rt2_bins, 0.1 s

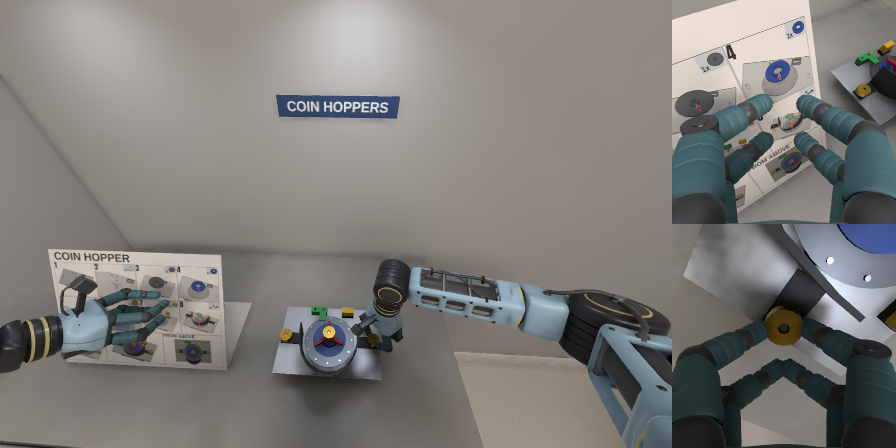R 414 -150 65, 1 0 -100, 89 46 0, 20, tips 17 -18 129, 19 18 130, -19 4 126, -19 -5 126. L 442 331 228, 63 -53 -57, -64 -76 0, 18, tips 18 17 130, 19 -17 131, -19 -17 131, -19 17 131. Base. Camera 138 -8 664, 77 -8 -63, -11 -99 0

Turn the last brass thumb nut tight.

0 127 128 128 128 128 115 242 128 128 128 128 128 128 128 128 128 128 128 128 128 128 128 128 128 128 213 128 128 128 128 128 128 128 128 128 128 128 128 128 128 128
